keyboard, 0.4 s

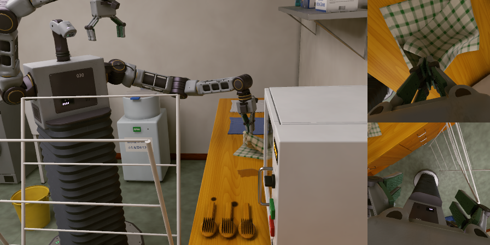R -312 121 1425, 0 100 0, -81 0 -59, 112. L 291 609 1620, 14 99 -9, 86 -17 -48, 3. Camera 1597, -2 33 95, 100 6 0

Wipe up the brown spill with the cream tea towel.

L> a28 f4 s85 k7 l10 z2
